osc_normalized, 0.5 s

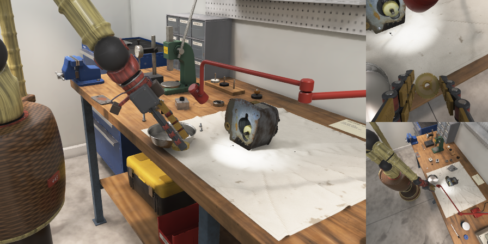R 593 14 81, 54 19 -82, 34 -94 0, 44. Camera 811 -800 464, -23 90 -37, 97 25 0

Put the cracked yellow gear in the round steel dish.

[-0.335, 0.591, 0.130, 0.000, 0.000, 0.000, 0.45]
